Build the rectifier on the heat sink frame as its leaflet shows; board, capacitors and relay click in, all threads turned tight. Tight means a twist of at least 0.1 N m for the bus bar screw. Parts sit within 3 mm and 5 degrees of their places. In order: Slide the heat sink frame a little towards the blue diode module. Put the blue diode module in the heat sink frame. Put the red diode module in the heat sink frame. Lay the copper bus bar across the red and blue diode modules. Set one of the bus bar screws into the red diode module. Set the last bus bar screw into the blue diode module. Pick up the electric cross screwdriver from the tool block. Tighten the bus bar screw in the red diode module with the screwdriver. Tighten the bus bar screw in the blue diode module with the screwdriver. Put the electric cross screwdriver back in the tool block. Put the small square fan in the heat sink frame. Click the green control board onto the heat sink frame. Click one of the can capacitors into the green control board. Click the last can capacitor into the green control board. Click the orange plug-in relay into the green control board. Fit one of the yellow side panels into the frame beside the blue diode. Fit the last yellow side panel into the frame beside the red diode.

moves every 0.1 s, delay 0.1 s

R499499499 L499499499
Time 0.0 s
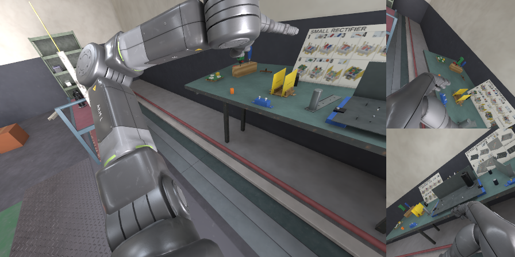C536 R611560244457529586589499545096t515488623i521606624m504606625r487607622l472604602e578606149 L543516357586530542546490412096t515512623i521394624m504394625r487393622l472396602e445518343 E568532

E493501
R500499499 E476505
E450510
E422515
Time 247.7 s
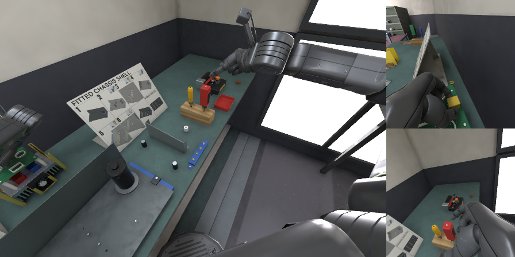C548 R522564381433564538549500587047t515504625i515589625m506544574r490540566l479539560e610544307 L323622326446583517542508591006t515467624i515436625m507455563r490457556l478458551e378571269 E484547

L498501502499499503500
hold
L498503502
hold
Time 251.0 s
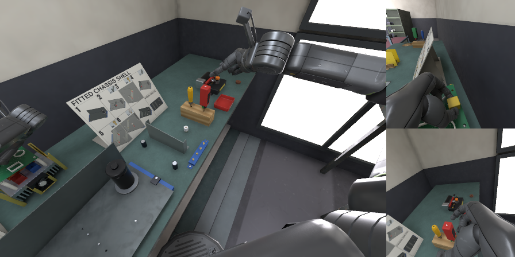C548 R522564381433564538549500587047t515504625i515589625m506544574r490540566l479539560e610543307 L323619326441579517540510591007t515468624i515437625m507455563r490457556l478458551e378569269 E484547

hold
hold
L497502502
L497502502500500499500
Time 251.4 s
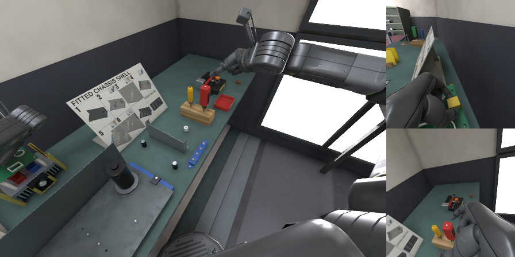C548 R522564381433564538549500587047t515504625i515589625m506544574r490540566l479539560e610543307 L323619326441578518540509591007t514468624i515437625m507455563r490457556l478458551e377569268 E484547

L497502502500500498500
L496502501501500497500
L496502501501500496500
L496503501500500495500t503482494
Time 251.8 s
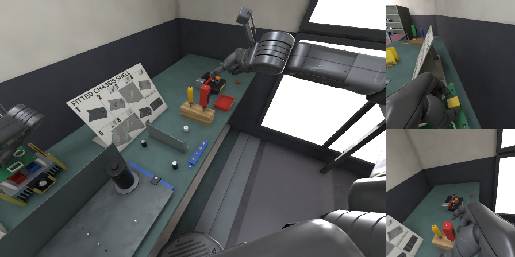C548 R522564381433564538549500587047t515504625i515589625m506544574r490540566l479539560e610543307 L323619326443580519541507591007t514468624i515437625m507455563r490457556l478458551e377569268 E484547

L496503501500499495500
L496502501501499496500
L495502502501500496500
L495502502500500496500
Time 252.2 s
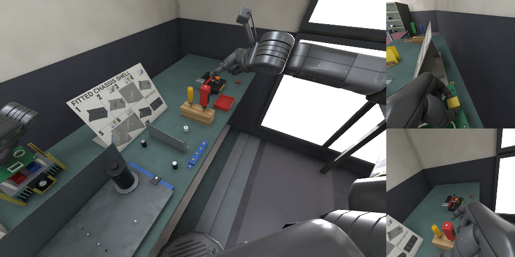C548 R522564381433564538549500587047t515504625i515589625m506544574r490540566l479539560e610543307 L323620326449584519540504591007t514469624i515437625m507455563r490457556l478458551e377568268 E484547

L496503501500500498500
L496505501
L497506501
L497506502
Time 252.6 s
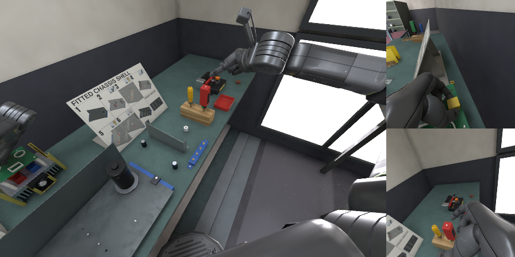C548 R522564381433564538549500587047t515504625i515589625m506544574r490540566l479539560e610543307 L322621326451585520541502591007t514469624i515438625m507455563r490457556l478458551e377568268 E484547

L497507502
L498508502
Lt504481494i503517494
hold
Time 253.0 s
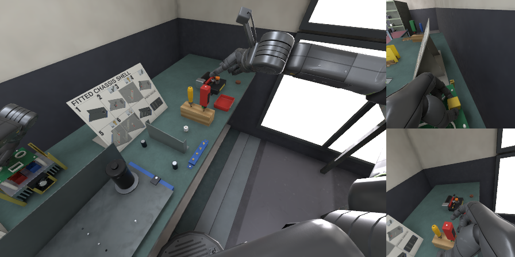C547 R522564381433564538549500587047t515504625i515589625m506544574r490540566l479539560e610543307 L322623326451585519540503591007t515469624i515438625m507455563r490457556l478458551e377569269 E484547

hold
L497503502501500500500
L497502501502500501500
L498501501502500501500
L498501501502500501500
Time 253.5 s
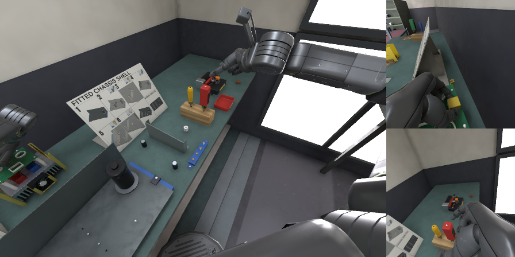C547 R522564381433564538549500587047t515504625i515589625m506544574r490540566l479539560e610543307 L322622326450584521541501591007t515469624i516438625m507455563r490457556l478458551e376569268 E484547

L497502501
L497503502
hold
L498503502
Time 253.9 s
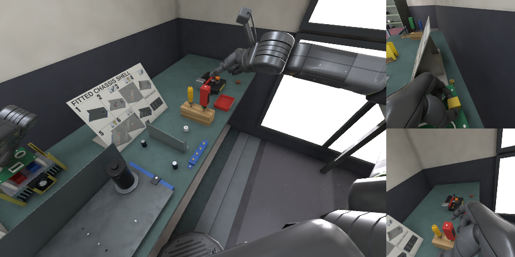C547 R522564381433564538549500587047t515504625i515589625m506544574r490540566l479539560e610543307 L322622326449583522541500591007t515469624i516438625m507455563r490457556l478458551e376569267 E484547

hold
L497503502
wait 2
L497503501
hold
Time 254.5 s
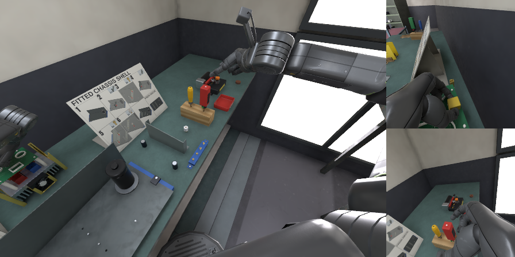C547 R522564381433564538549500587047t515504625i515589625m506544574r490540566l479539560e610543307 L322623326449583522541500591007t515469624i516438625m507455563r490457556l478458551e376569267 E484547

L498503501
hold
L499502502
L499502503
L498503503
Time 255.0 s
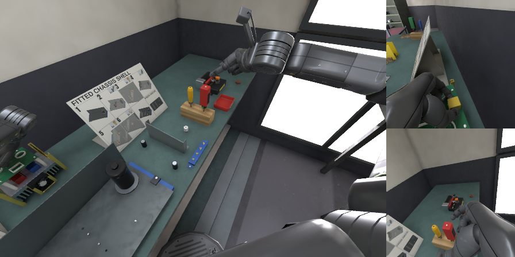C547 R522564381433564538549500587047t515504625i515589625m506544574r490540566l479539560e610543307 L323623326449583522541500591007t515469624i516438625m507455563r490457556l478458551e376569266 E484547

L497503503
hold
L497503502
hold
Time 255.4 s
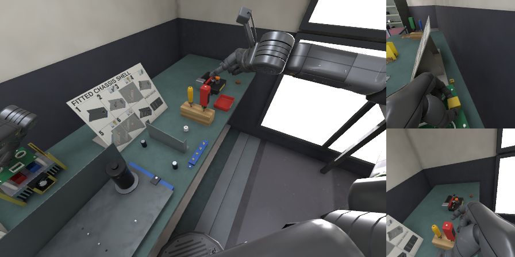C547 R522564381433564538549500587047t515504625i515589625m506544574r490540566l479539560e610543307 L322623326449583522541500591007t515469624i516437625m507455563r490457556l478458551e376569267 E484547

L497503501
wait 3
L497504502t502490497i501509497
Lt499500500i500501500
Lt500501500i500499500
Lt500502500i500499500
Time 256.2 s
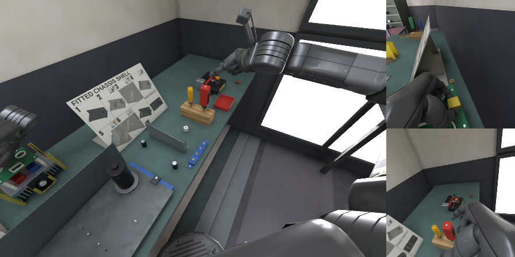C547 R522564381433564538549500587047t515504625i515589625m506544574r490540566l479539560e609543307 L322623326449583522541500591009t515470624i515436625m507455563r490457556l478458551e376569267 E484547

Lt500502500i500498500
Lt500502500i500497500
hold
Lt500502500i501500500
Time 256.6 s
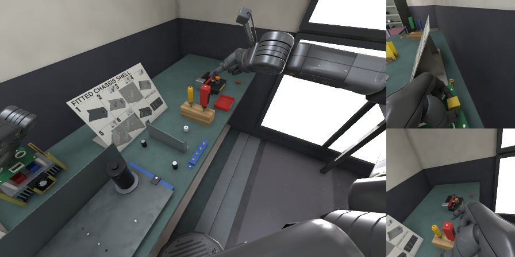C548 R522564381433564538549500587047t515504625i515589625m506544574r490540566l479539560e610543307 L322623326449583522541500591012t515472624i515434625m507455563r490457556l478458551e376569267 E484547

L499498502i500501500
L498491502
L498487501t500502500i499499500m500501504r500502504l500500502
L498488501m500502507r500501503l500501503
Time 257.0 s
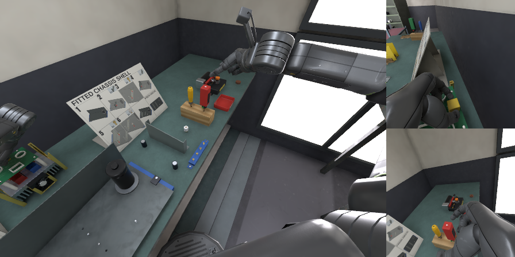C548 R522564381433564538549500587047t515504625i515589625m506544574r490540566l479539560e610543307 L322620326449583522541500591014t515473624i515434625m507455563r490457556l478458551e376568266 E484547

L500492501501502498500i500498500m500501507r500502507l501503504
L503497501502506495500m500500504r500501504l501502505
L506501500503509493500m500500502r500500504l500500503
L508502500503510492500m500500502r500500502l500500503
